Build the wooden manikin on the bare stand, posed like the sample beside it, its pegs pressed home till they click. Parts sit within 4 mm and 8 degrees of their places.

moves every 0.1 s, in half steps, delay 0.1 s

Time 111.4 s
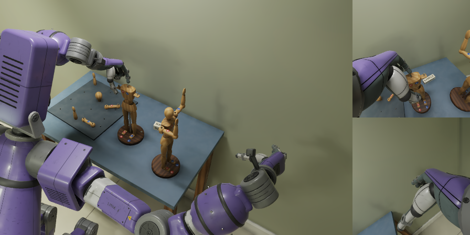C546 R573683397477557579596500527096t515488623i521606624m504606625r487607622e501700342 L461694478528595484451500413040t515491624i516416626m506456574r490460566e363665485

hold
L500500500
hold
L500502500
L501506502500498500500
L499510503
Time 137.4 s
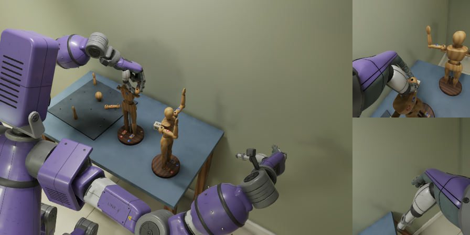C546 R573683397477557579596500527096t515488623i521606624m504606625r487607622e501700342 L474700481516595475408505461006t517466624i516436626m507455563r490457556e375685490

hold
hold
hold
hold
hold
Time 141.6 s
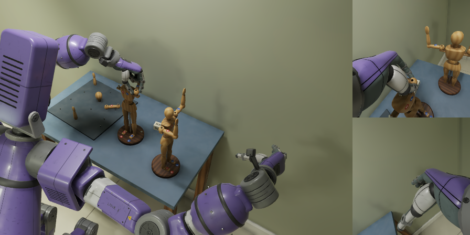C546 R573683397477557579596500527096t515488623i521606624m504606625r487607622e501700342 L474700480516596475408505461006t516467624i516437625m507455563r490457556e375685490

hold
hold
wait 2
L504500505
L509500508
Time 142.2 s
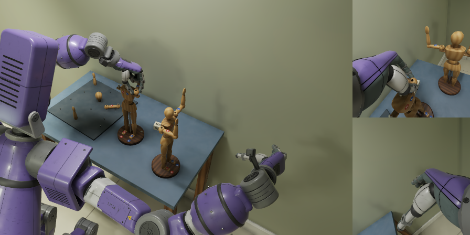C546 R573683397477557579596500527096t515488623i521606624m504606625r487607622e501700342 L474700480516596475408505461007t516467624i516437625m507455563r490457556e375685490

L513500508
L513500506
L508500504501500497500
hold
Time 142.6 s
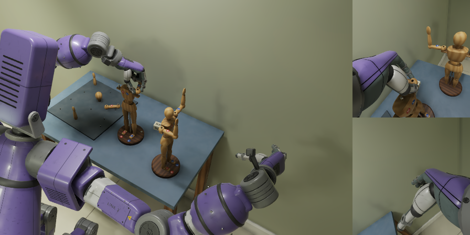C546 R573683397477557579596500527096t515488623i521606624m504606625r487607622e501700342 L475700481515596475408505461007t517469625i516439625m507455563r490457556e377685489

Li501511496
hold
hold
L500502500
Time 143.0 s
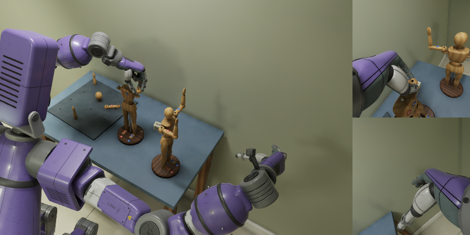C546 R573683397477557579596500527096t515488623i521606624m504606625r487607622e501700342 L476700482517596476408506461007t517469625i516439625m507455563r490457556e377685489

L500504500
L500506500
hold
L500500500
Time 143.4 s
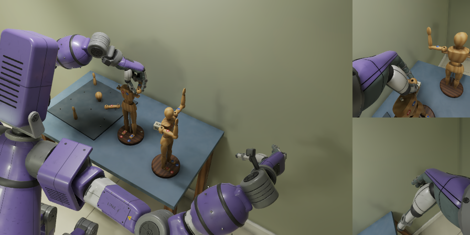C546 R573683397477557579596500527096t515488623i521606624m504606625r487607622e501700342 L476700482517596476408506461007t517468624i516438625m507455563r490457556e377686489

hold
Lt499486496i502514496
hold
hold
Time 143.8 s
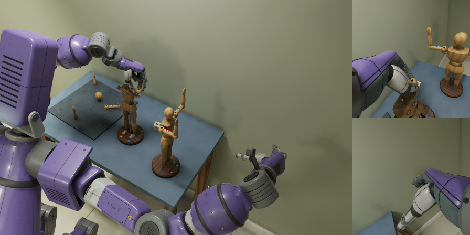C546 R573683397477557579596500527096t515488623i521606624m504606625r487607622e501700342 L476700482517596476408506461007t517468624i515438625m507455563r490457556e377685489

hold
L501500502
L501498502
L499498498
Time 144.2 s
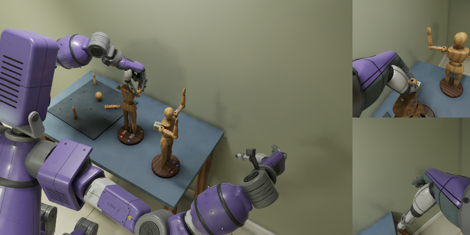C546 R573683397477557579596500527096t515488623i521606624m504606625r487607622e501700342 L476700482517596476408506461007t516468625i515438625m507455563r490457556e377685489

L496498495
L494498496
L494500496
L497504497
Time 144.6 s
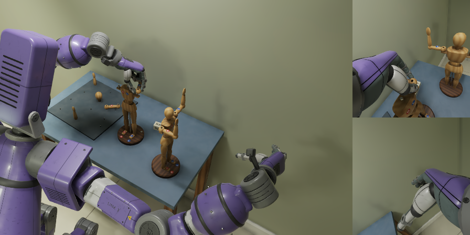C546 R573683397477557579596500527096t515488623i521606624m504606625r487607622e501700342 L475699481517596476408506461007t516468624i515438625m507455563r490457556e376685489

L500506500
L501508502
L500510500
L500512500
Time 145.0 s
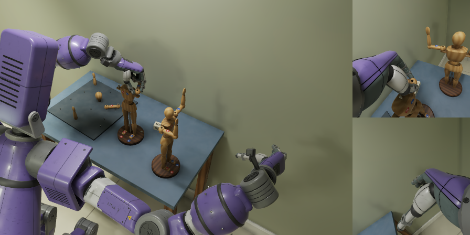C546 R573683397477557579596500527096t515488623i521606624m504606625r487607622e501700342 L475700481517596476408506461007t516468625i515438625m507455563r490457556e376686489

L500510500
hold
L501508502t498487496
hold
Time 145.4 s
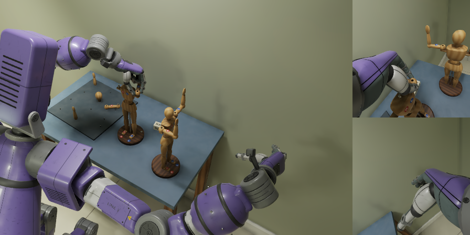C546 R573683397477557579596500527096t515488623i521606624m504606625r487607622e501700342 L475701481517596476408506461006t517467624i515437625m507455563r490457556e375687490

hold
L500506500500492500500
L500506500500484500500
L500506500500482500500
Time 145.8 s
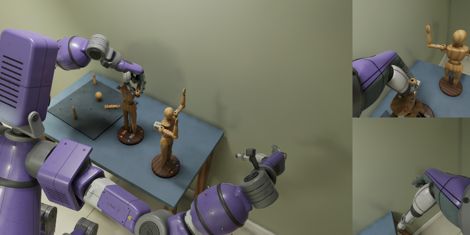C546 R573683397477557579596500527096t515488623i521606624m504606625r487607622e501700342 L475701481517596476409506459006t516467625i515438625m507455563r490457556e375686490

L500506500500484500500
L500506500500488500500
L500508500
hold
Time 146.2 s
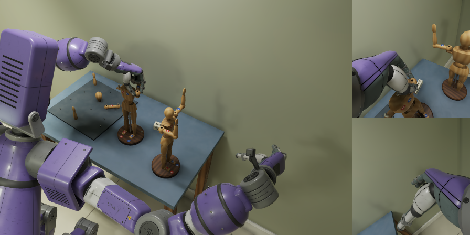C546 R573683397477557579596500527096t515488623i521606624m504606625r487607622e501700342 L475702481520596478414506449006t515467624i515437625m507455563r490457556e375685490

L501510502
hold
hold
L501508502501496502500t499490497i502511496
L503506501500492500500t500497499i501504499
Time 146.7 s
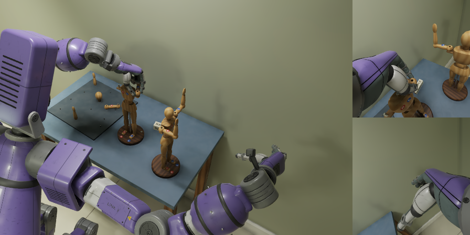C546 R573683397477557579596500527096t515488623i521606624m504606625r487607622e501700342 L475702481520596478415506448006t515467624i515437625m507455563r490457556e375685490

L503504501500490500500t500501500i500499500
L503502501500492500500t500501500i499498500
Lt500501500i499498500
L502502499500498500500t500501500i500497500
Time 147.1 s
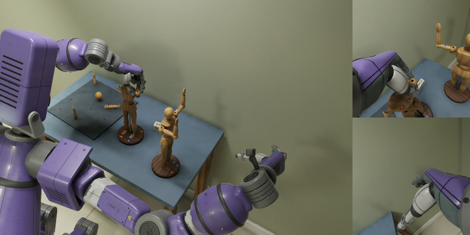C546 R573683397477557579596500527096t515488623i521606624m504606625r487607622e501700342 L475702481521596479418505443010t515470625i515436625m507455563r490457556e375684489

Lt500505500i500495500m500500502r500501502
Lt500503500i500498500r500502504
L500496500t500506499i500497500m500501507r500501505
L500488500t500503500i500499500m500502507r500501505
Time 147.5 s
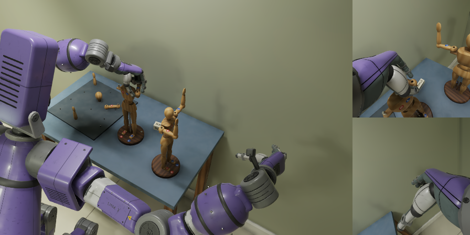C546 R573683397477557579596500527096t515488623i521606624m504606625r487607622e501700342 L475702481521596479418505442016t515474625i515432625m507455565r490458559e375684489

L500472500t500503500i500497500m500502505r500501505
L500460500m500501503r500501504
L500472500m500500502r500501503
Lm499500502
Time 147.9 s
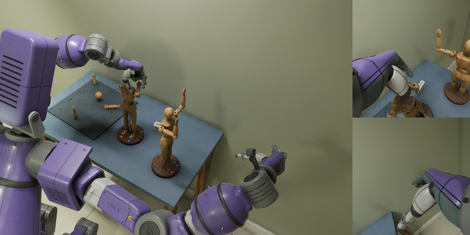C546 R573683397477557579596500527096t515488623i521606624m504606625r487607622e501700342 L475696481521596479418505442019t515477625i515429625m507457572r490460565e376681488

Lm499499502
hold
L499498503499500498500
L498490513492500496500m500500501e491498503
L497482528485500492500
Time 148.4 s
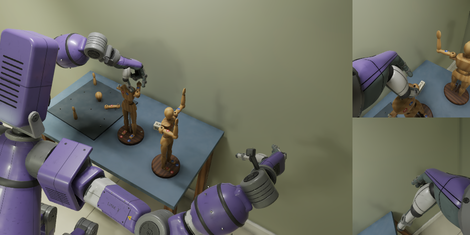C546 R573683397477557579596500527096t515488623i521606624m504606625r487607622e501700342 L475696481521595479418506442020t515477625i515428625m506457574r490460566e376681488

L494482544475500487500
L493496553470502485500
L494522557467502484500
L495548553470500485500
